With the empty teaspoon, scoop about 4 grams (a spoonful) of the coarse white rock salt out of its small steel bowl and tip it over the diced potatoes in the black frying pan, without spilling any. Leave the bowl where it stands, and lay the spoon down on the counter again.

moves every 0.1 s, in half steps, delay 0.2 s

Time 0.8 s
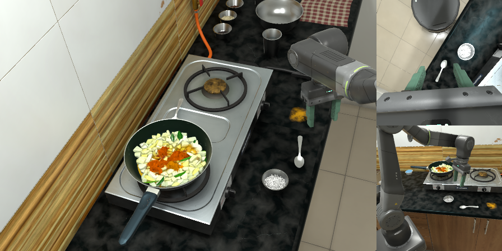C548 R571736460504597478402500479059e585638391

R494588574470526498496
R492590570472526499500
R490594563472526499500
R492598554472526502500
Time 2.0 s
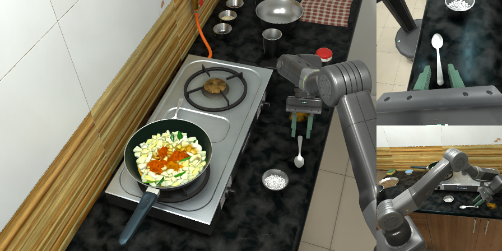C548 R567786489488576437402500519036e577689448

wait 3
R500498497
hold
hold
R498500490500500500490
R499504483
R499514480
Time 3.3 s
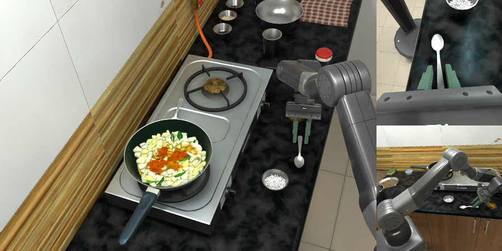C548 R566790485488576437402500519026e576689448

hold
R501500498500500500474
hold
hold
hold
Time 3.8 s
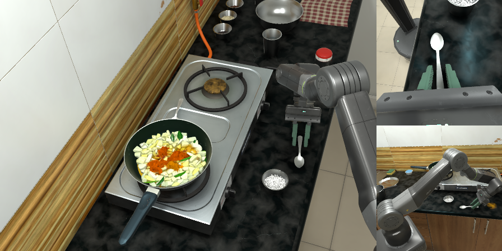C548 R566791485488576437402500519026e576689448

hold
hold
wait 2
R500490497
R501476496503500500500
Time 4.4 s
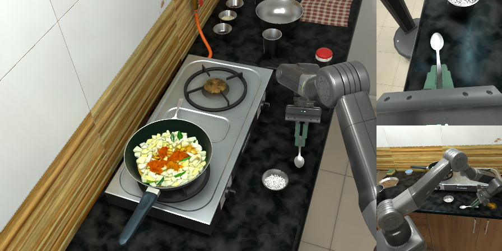C548 R566791485488576437402500519009e576689448

R500456494510502498500
R497440492520506496500
R492424488533512492500
R489414482542514489500
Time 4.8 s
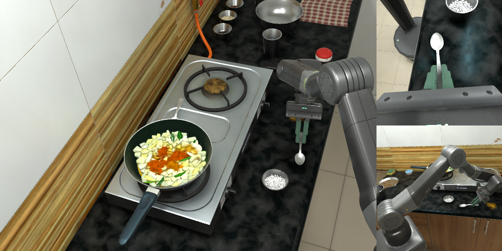C548 R566783484487581443402500521009e577679442

R481414473546516487500
R474422466546516487500
R466434457546516484500
R458450447544516483500
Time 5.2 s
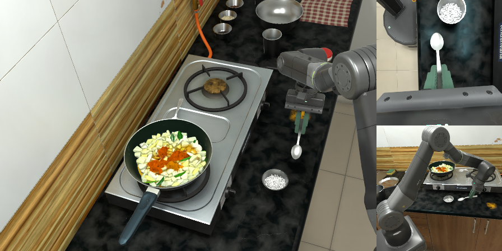C548 R562765479491596475406500533009e577654419

R452470445539514486500
R455488448532510488500
R468498461521506492500
R479502476510504495500
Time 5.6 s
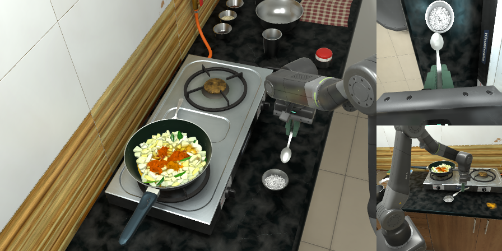C548 R552758468501600505409499542009e575642396

R491502489
hold
R503498500502500501500
hold
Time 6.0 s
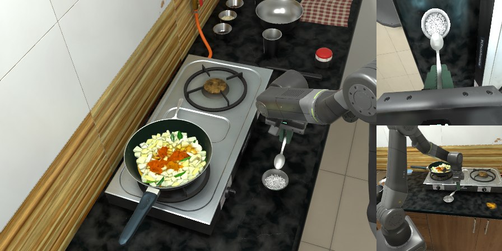C548 R549759464504600509410499544009e574641393

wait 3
R503500497
R504500498
hold
hold
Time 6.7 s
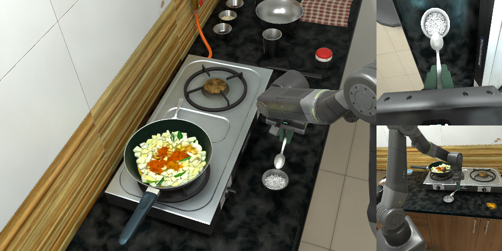C548 R549759465503599510410499544009e574641393

hold
R498502496503502497500
R497508492508502494500
R496516486515502492500
R495520482521502492500
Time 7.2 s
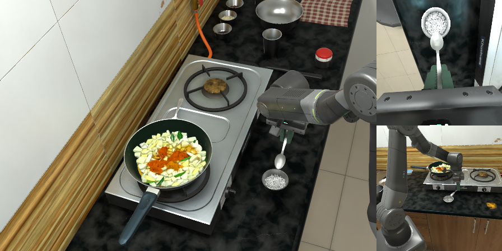C548 R549759464505599511411499545009e573641393

R493524483519500493500
R493528486514500493500
R498530490508502497500
R500528494
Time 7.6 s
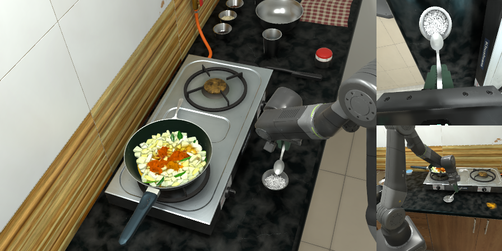C548 R548764461511596524411499545009e569641391

R500524494496500502500
R500522494492500503500
R501520496486500507500
R501522496478500510500
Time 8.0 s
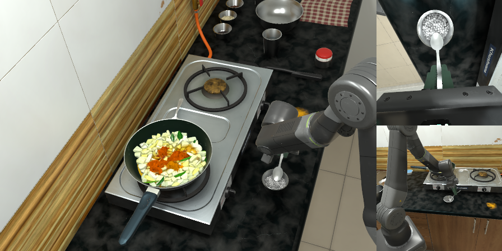C548 R547771460512596524411499546009e566644394

R501522498471500515500
R502520501467500516500
R501520498467500516500
R498520496467500516500
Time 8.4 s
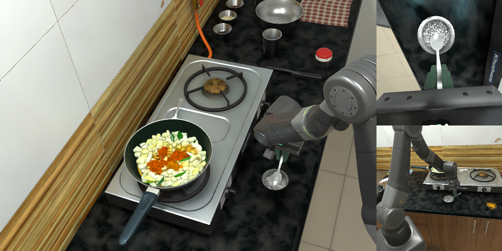C548 R547775460503600507411500546009e567647401

R500516497467500516500
R503510503466500518500
R506506505466500518500
R506506508467500516500
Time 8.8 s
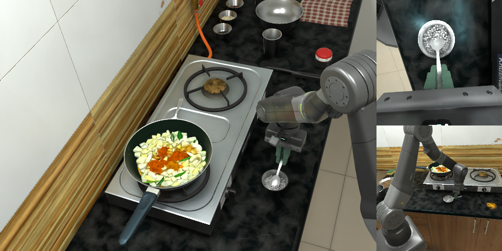C548 R547779460492599485411500546009e568651410

R506504508470500513500
R508500509474500512500
R506494508481500510500
R503490505490500505500
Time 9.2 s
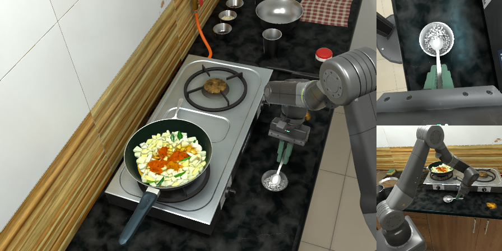C548 R548781462480589459411501546009e571661424

R503488503500500500500
R500486500510500495500
R500480497523500489500
R500472494533500484500
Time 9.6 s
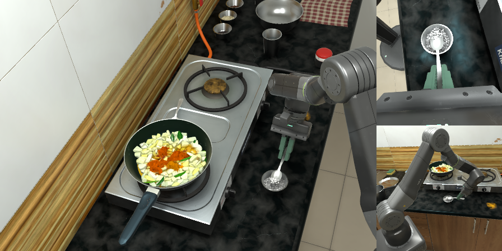C548 R549779463477586454411501546009e572661424

R497468492537500482500
R497470492536500483500
R498478493527500487500
R500486494518500492500
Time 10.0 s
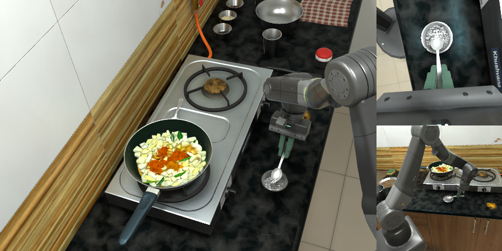C548 R548773462488597477411501546009e571650410

R500494497
hold
R503502500495500503500
R503506500489500506500
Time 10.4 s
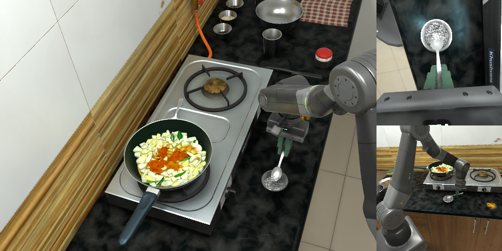C548 R548771461493599488411500546009e571647405

R505510504478500510500
R505514507470500513500
R505518507463500518500
R505520504462500520500
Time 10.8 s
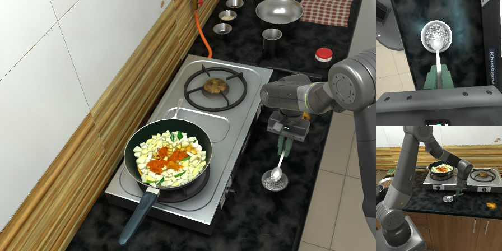C548 R549773462488596476411501546009e571652413

R503520503463500518500
R502516501467500516500
R501510498475500513500
R501506498485500508500
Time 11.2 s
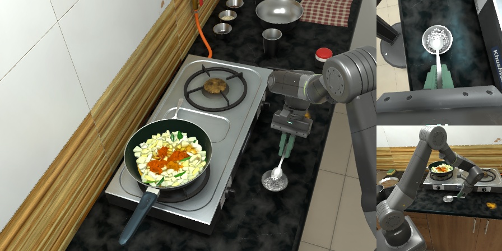C548 R549777464476583450411502546009e573664428

hold
R500500497
R500498497500500500500
hold
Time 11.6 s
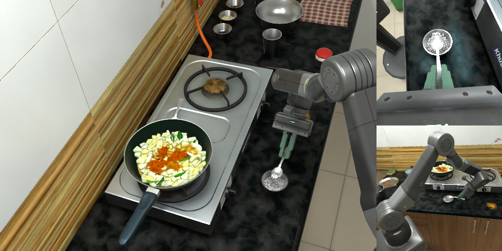C548 R549779464472577442411501546009e574667432

hold
R498492499
R497484497
R494468498499502502500
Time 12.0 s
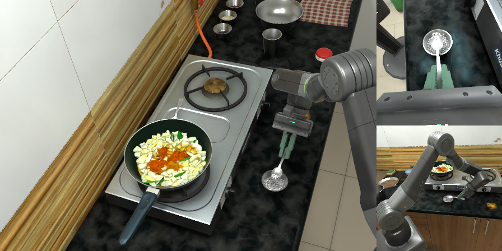C548 R549778464472576442411501546009e574667432

R489454498496506502500
R479440500495510503500
R467428498493514505500
R457422497495520503500
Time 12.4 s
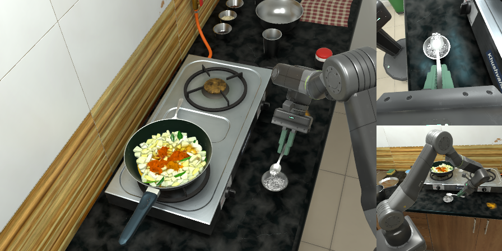C548 R547771464469575442413502548009e575663428

R450420496499524502500
R442422497500526500500
R436428497500528500500
R425442498499528502500
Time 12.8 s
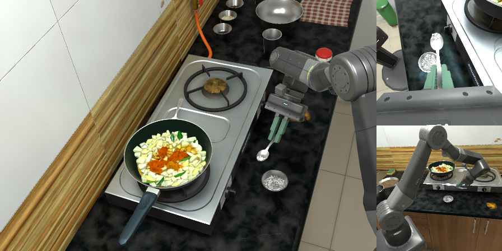C548 R537754464459573446421502562009e575655419

R416454498499530502500
R409468497500530500500
R408478496502530501500
R405490496502528501500
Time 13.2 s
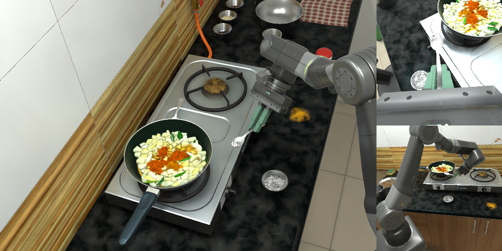C548 R520742464448573455437502577009e573650411

R406496498503524500500
R409498500507520495500
R418496500515516489500
R431492500523512483500
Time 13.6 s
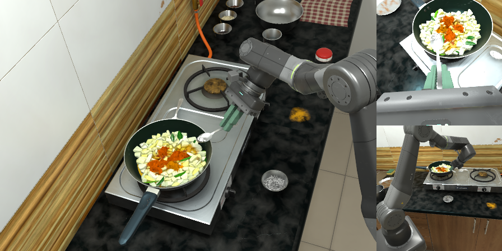C548 R498740463441574467453502588009e566650407

R443488501528506480500
R459486498528502480500
R473486498530502478500
R486482495533502478500
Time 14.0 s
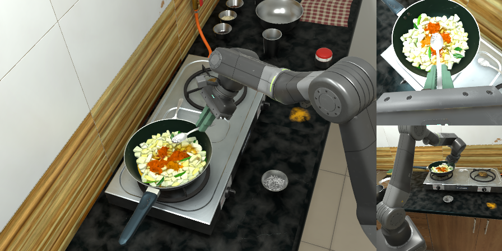C548 R484739464451586485459492591009e559649400

R494480492534500477500
R496478489535500475500
R493476486538500475500
R493476483539500473500
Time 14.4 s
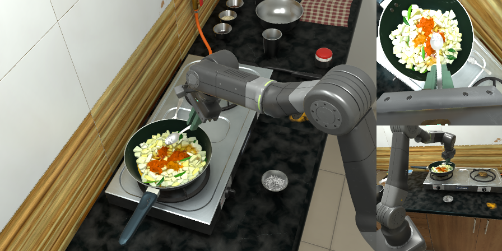C548 R480735463466594508457477587009e556647390

R492474482541500472500
R490476481542500470500
R489478479542500470500
R487478478541500472500
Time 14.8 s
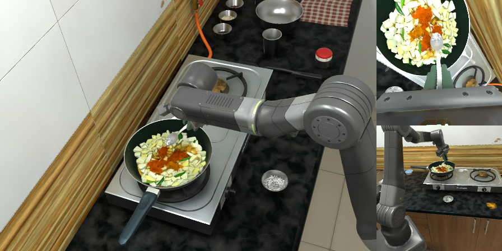C548 R478730459486592536450462578009e552645381

R486478477542498473500
R486478477543498472500
R487480475542500470500
R487482475542500470500
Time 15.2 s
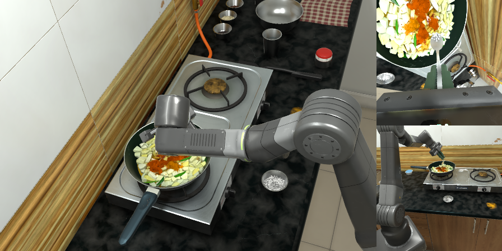C548 R474725454505577563440452564009e545648375

R486484477542500470500
R486486477542500473500
R486488477542500473500
R489488479539500473500
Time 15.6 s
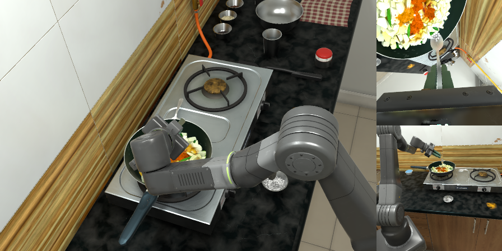C548 R470722449520551584429449548009e535654371

R492490482534500477500
R495494485527500481500
R496496489522500484500
R498496493515500489500
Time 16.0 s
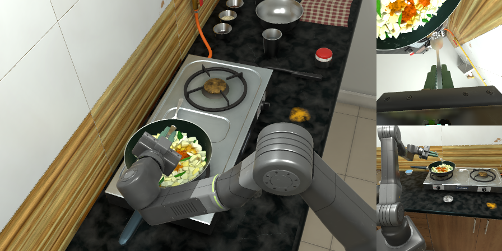C548 R467720444526521594419452533009e527661370

R500496497508500494500
R501496498504500498500
hold
hold
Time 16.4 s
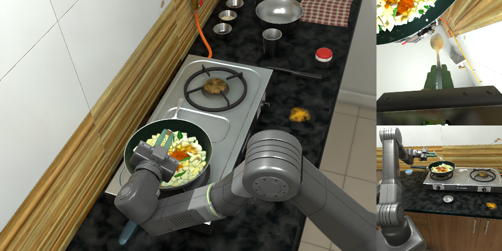C548 R466719443527510596416455529009e524663370

hold
hold
hold
hold
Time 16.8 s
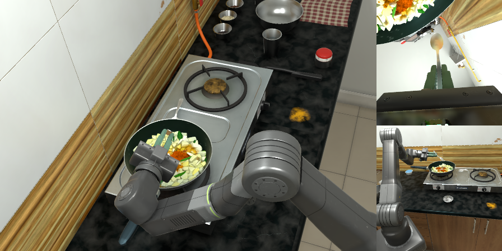C548 R466719443527510596416455529009e524663370

hold
R516494503495500503500
R530490508488500508500
R554482518477498517500
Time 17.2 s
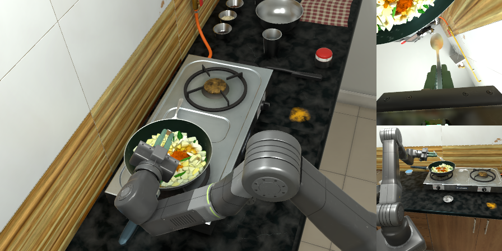C548 R466720443527511596416455529009e525662370

R575482526465496525500
R597484535457494528500
R605490538452490530500
R606498540452490530500
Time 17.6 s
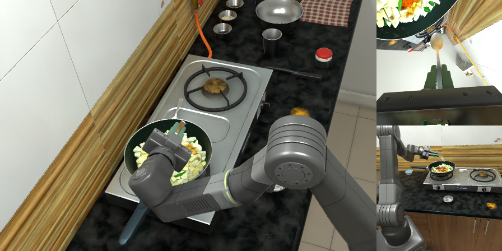C548 R480716448522534592422450537009e544647371

R606504540452490527500
R605510541451488526500
R605514541452488524500
R605522541453488523500
